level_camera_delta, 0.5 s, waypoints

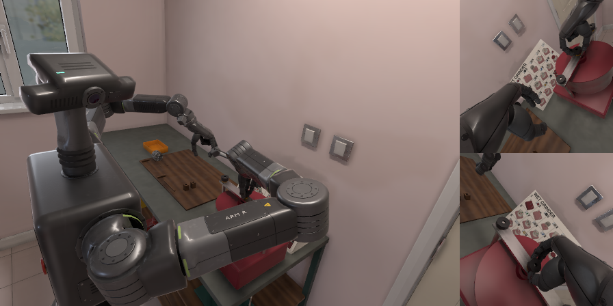R 102 523 780, 0 100 -1, 51 0 86, 24, tips 14 27 124, 23 66 125, 6 66 125, -10 41 57, -22 41 51. L -72 464 959, 0 100 0, -99 0 -15, 41, tips 15 -19 124, 24 -75 126, 7 -75 125, -10 -40 66, -22 -39 60. Base. Camera 812, 4 43 90, 100 -8 0

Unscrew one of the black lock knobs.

R498500501501406501485t503521493i499490497m500491496r501502499l500500500 L500500500500500500501t500500500i500501500m500500500r500500501l500500500 B500500500
